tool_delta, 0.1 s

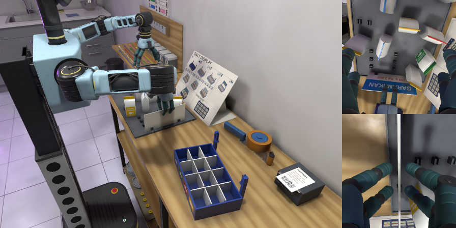R -36 662 976, -3 100 5, -44 -5 89, 16, tips 19 -16 131, 19 16 131, -19 16 131, -19 -16 131. L -135 486 1193, 0 100 0, 83 0 55, 112, tips 19 66 131, 19 -66 131, -19 -66 131, -19 66 131. Base. Camera 768, -1 57 82, 100 1 0

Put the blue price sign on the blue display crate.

R500500504500500500499t500500500i500501500m500500500r500499500 L500500500i500500500 B500500500
